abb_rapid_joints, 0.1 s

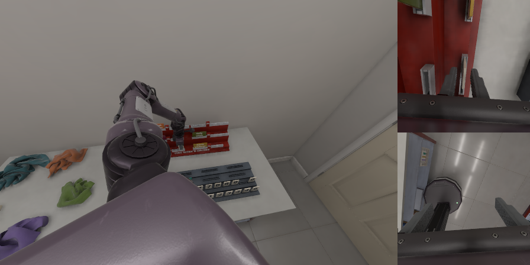R joints -20 125 24 122 -71 28 140, 399 -319 444, 0 0 -100, 0 -100 0, 110. L joints 70 78 -126 67 -36 14 -118, 305 619 91, 0 0 -100, -43 -90 0, 24. Torso joints 928. Base. Head 57 46. Camera 98 69 840, 37 58 -73, 84 -55 0
T_ROB_R: MoveAbsJ [-19.8,125.2,23.7,121.6,-71.1,27.6,139.7], vmax, fine, tool0;
T_ROB_R: g_MoveTo 110.0;
T_ROB_L: MoveAbsJ [70.1,78.2,-125.7,67.2,-36.1,14.5,-117.7], vmax, fine, tool0;
T_ROB_L: g_MoveTo 23.9;
Set_torso [928.4];
Set_base [0.0,0.0,0.0];
Set_head [56.9,46.4];

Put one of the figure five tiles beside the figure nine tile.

T_ROB_R: MoveAbsJ [-19.6,125.1,23.6,121.7,-71.2,27.5,139.6], vmax, fine, tool0;
T_ROB_L: MoveAbsJ [71.1,79.2,-125.5,68.2,-37.1,13.9,-118.4], vmax, fine, tool0;
